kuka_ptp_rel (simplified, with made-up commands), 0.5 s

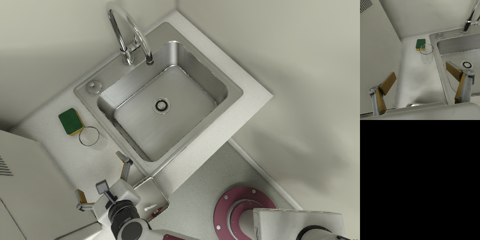R joints -82 37 77 123 -31 75, 250 749 161, 52 59 -61, 75 -66 0, 144. Camera 218 506 834, 30 1 -95, 4 -100 1

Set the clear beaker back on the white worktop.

END
